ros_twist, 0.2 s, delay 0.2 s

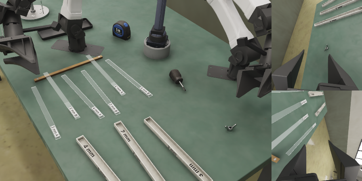R 338 -304 110, 74 50 -46, 39 23 89, 70. L 281 318 108, 80 -10 -58, -53 -58 -62, 75. Camera 985 182 674, -73 -19 -66, -27 96 1

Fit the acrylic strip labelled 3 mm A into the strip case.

right_twist: {linear: {x: 0.021, y: 0.019, z: -0.018}, angular: {x: -0.38, y: -0.18, z: 0.39}}
right_gripper: {position: 0.066}
left_twist: {linear: {x: 0.000, y: 0.000, z: 0.000}, angular: {x: 0.00, y: 0.00, z: 0.00}}
left_gripper: {position: 0.075}
